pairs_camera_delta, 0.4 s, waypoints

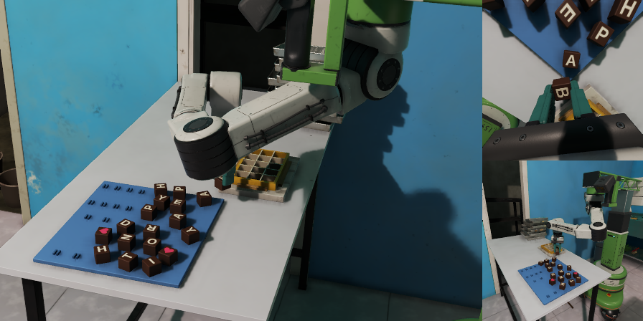R -43 39 1552, -5 90 44, -64 -37 68, 29. Base. Camera 811, 4 -89 -45

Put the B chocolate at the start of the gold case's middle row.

position x=+73 y=-30 z=+78 rotation rx=+1.3 ry=-28.3 rz=-14.6 grip=-2 | base forward=+0 left=+0 turn_left=+0.0
